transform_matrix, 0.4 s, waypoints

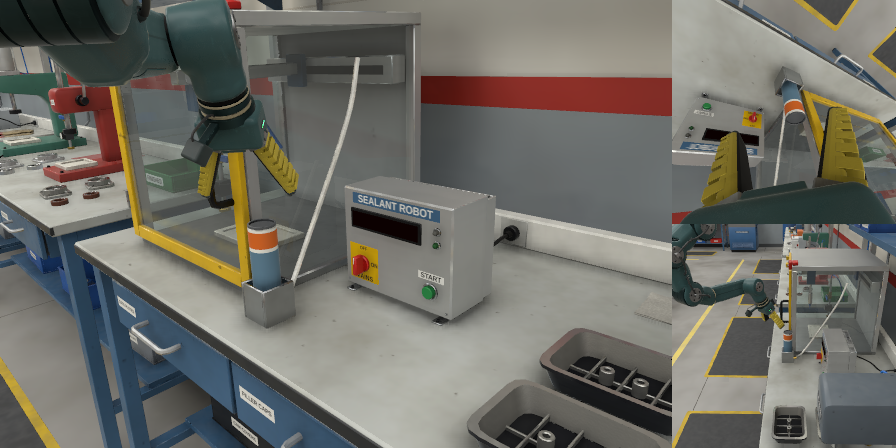R 52 320 255, 7 45 -89, -99 11 -2, 92. Base. Camera 165 -413 443, 1 95 -32, 100 -2 -5
matrix: -0.094 -0.993 0.065 0.052 -0.885 0.113 0.453 0.320 -0.457 -0.015 -0.889 0.255; gripper: 0.092
base: 0.000 0.000 0.000

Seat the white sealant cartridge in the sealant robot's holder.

done
